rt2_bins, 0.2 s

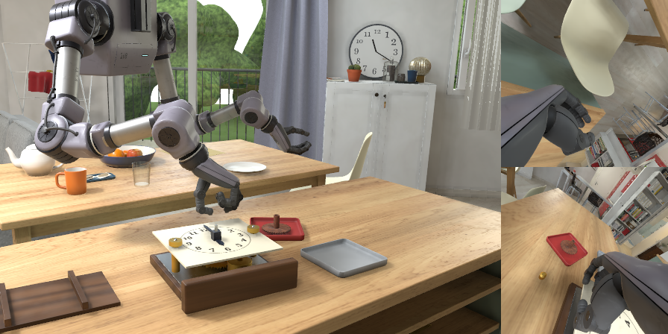R 511 -391 939, 0 -2 -100, 79 61 -1, 15, tips 15 26 108, 23 67 109, 5 43 74, -11 40 66, -27 38 59. L 558 308 998, 84 55 4, -3 -2 100, 17, tips 15 -31 124, 22 -62 125, 5 -63 125, -12 -63 121, -32 -64 109. Base. Camera 891 -1374 1301, -29 93 -23, 95 31 2

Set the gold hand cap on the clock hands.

0 117 158 112 129 128 128 217 128 128 128 128 128 128 128 128 128 128 128 128 128 128 128 128 128 128 128 128 128 211 128 128 128 128 128 128 128 128 128 128 128 128 128 128 128 128 128 128
